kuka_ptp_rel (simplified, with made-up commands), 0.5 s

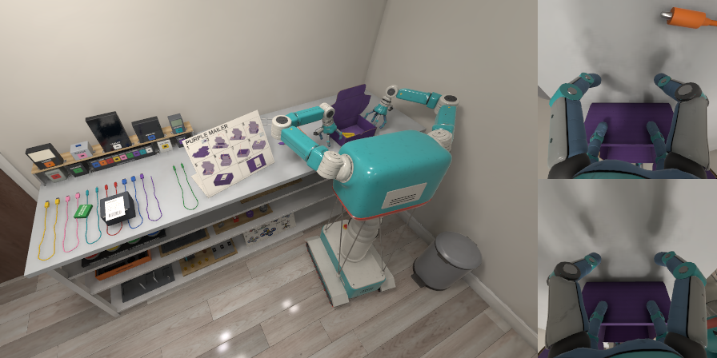R joints 83 69 -72 91 -68 78 73, 508 -267 44, -6 32 -95, -82 53 23, 92, tips 0 -53 123, 54 0 123, 0 52 123, -53 0 123. L joints 90 47 -73 108 94 -69 -46, 446 54 43, 5 -33 -94, 57 78 -24, 93, tips 0 54 123, 53 0 123, 0 -53 123, -52 0 123. Torso joints 298. Base. Camera -615 736 973, 66 -19 -73, -28 -96 0

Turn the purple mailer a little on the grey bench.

R: PTP_REL {A1 -1.00, A2 5.93, A3 -1.01, A4 12.07, A5 -2.98, A6 -7.05, A7 16.45}
R: GRIP(99.3)
R: SET_middle({middle_x 0.0, middle_y 1.2, middle_z 0.7})
L: PTP_REL {A1 -1.56, A2 -2.16, A3 1.32, A4 -10.84, A5 5.52, A6 -3.19, A7 -21.50}
L: GRIP(95.1)
L: SET_ring({ring_x -1.1, ring_y 0.0, ring_z 0.3})
SET_torso({t1 3.7})
